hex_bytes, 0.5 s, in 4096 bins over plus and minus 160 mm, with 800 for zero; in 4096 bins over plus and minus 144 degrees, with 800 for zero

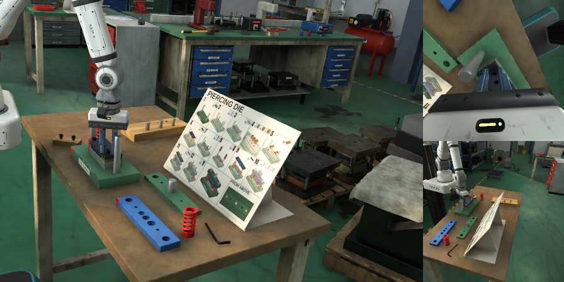R -250 558 1250, 1 100 0, -100 1 -7, 21. Base. Camera 652, 4 37 93, 99 -11 0

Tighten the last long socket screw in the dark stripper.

7F980880A7FF7FE48AFFB800800800
